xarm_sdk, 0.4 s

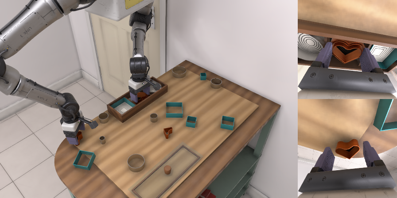R -8 -378 53, 0 0 -100, 45 -89 0, 71. L 66 -31 65, 0 0 -100, -16 -99 0, 69. Base. Camera 720 -802 928, -46 59 -66, 81 59 -3
right.set_servo_cartesian([-8.5, -378.2, 52.9, -179.8, -0.1, 26.8])
right.set_gripper_position(646)
left.set_servo_cartesian([65.9, -30.5, 64.7, 179.9, 0.2, -9.1])
left.set_gripper_position(624)
base.move(0.0, 0.0, 0.0)

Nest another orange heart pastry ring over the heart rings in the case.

right.set_servo_cartesian([-8.9, -379.0, 48.9, -180.2, 0.2, 26.8])
right.set_gripper_position(510)
left.set_servo_cartesian([65.8, -30.5, 61.4, 179.9, 0.1, -9.1])
left.set_gripper_position(759)
